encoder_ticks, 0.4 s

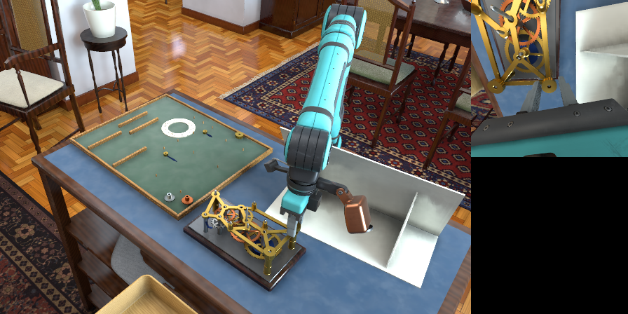R joints -16 13 88 0 79 -79, 764 207 99, 0 0 -100, -100 -10 0, 35. Base. Camera 1415 454 820, -66 -43 -61, -56 83 3
1861,2201,3046,2048,2941,1146,35,0,0,2048

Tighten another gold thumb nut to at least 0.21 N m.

1861,2202,3043,2047,2944,1269,21,0,0,2048
